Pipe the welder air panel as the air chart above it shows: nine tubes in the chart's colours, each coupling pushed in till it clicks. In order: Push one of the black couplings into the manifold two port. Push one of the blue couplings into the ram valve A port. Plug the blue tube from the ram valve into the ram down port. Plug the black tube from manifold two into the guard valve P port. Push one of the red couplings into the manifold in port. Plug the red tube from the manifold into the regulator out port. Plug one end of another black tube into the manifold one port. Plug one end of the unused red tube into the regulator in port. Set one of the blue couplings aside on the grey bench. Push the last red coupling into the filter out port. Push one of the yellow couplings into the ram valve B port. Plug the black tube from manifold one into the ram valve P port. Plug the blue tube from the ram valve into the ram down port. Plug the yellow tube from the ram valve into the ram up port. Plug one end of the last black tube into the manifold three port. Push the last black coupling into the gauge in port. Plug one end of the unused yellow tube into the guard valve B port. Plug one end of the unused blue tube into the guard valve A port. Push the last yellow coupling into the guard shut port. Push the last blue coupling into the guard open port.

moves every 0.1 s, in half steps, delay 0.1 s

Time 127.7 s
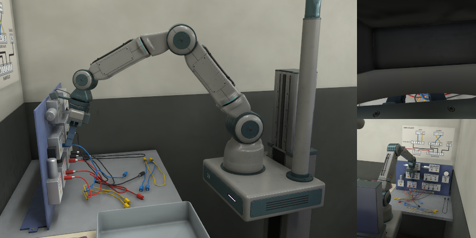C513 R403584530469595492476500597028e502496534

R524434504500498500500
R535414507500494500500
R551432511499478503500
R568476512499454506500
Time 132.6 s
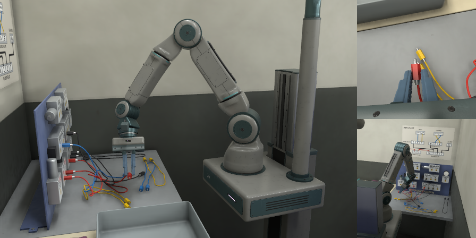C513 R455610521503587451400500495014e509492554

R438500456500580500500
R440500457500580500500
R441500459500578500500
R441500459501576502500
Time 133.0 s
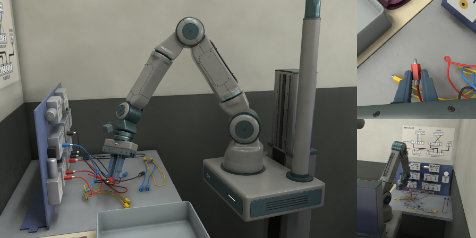C513 R442610511475587457414501551014e510491548

R444502459501574502500
R451502462501564502500
R454502467500554500500e504514389
R457502472502550499500e507522383
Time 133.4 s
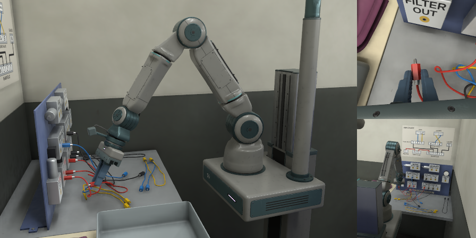C513 R430610503457587475451501587014e509492532

R455506476503538501500e502528400
R455512481502520503500e489532429
R466514490501508502500e486526462
Re492512486
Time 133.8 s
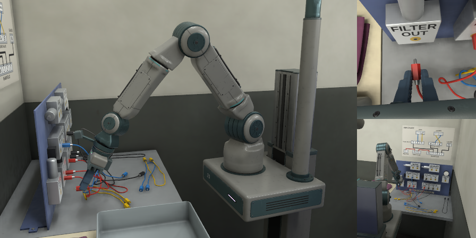C513 R420611498452587488477500597014e509497511

hold
hold
hold
R486500497500502496500
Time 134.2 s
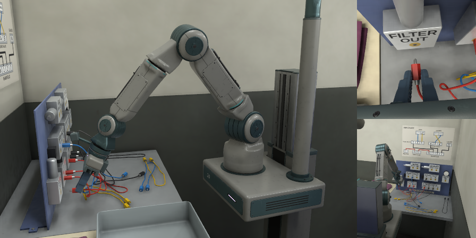C513 R418612498452587489478500598014e508499510

R474500495502502492500
R470502493
R472502493501500497500
R476500496
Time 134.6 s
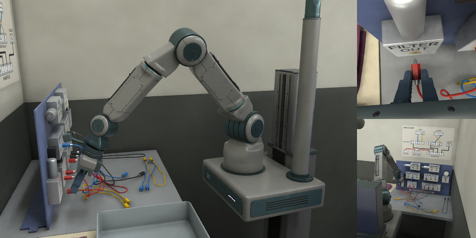C513 R414612497455589490479500598014e506502505

R476500496
R474500492
R471500492
R473500491
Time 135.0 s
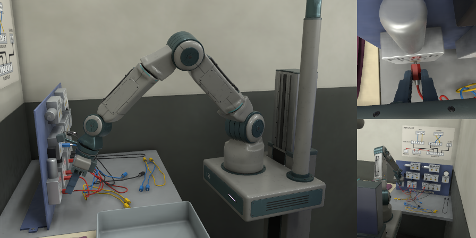C513 R411612496457590491479500598014e504505503

R482500494
R491500496
R498500497
R502498499
